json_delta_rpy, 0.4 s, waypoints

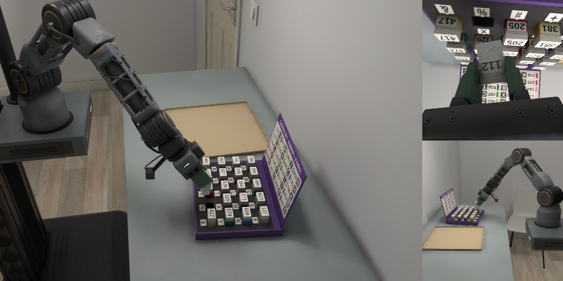R 508 -376 123, 56 -8 -82, -9 98 -16, 33. Base. Camera 383 -1138 804, 15 79 -59, 98 -18 2

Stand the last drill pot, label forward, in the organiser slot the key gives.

{"arm": {"position": {"x": 1.2, "y": -21.2, "z": -35.7}, "rotation": {"roll": 8.7, "pitch": -8.3, "yaw": -9.7}, "grip": 0.31}}
